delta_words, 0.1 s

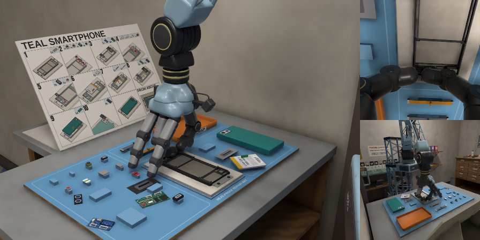R -10 418 854, 0 100 0, -66 0 -75, 3, tips 0 -15 158, 30 110 168, 0 12 160, -30 110 168. Camera 1308, 0 37 93, 100 0 0

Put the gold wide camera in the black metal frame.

R up 4 open 1t500499500i500501499m500501500r500501499
